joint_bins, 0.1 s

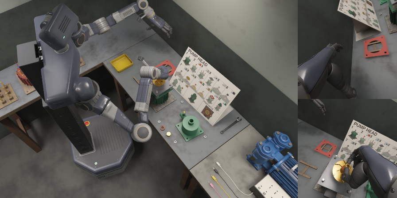R joints 42 66 -76 109 54 -74 48, 486 -56 240, -7 24 -97, 96 29 0, 3, tips 18 34 106, 18 58 108, 6 45 63, -10 42 56, -22 42 51. L joints 45 62 -48 61 70 -80 -47, 614 312 196, 3 1 -100, -70 71 -1, 96, tips 15 36 107, 21 -130 107, 4 -130 108, -13 -131 104, -31 -125 83. Torso joints 574. Base. Camera 186 -902 1466, 14 50 -86, 95 -31 -3

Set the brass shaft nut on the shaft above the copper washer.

131 125 126 130 124 133 127 0 128 128 128 128 128 128 128 128 128 128 128 128 128 128 128 128 128 128 128 128 128 128 255 128 128 128 128 128 128 128 128 128 128 128 128 128 128 128 128 128 128 128
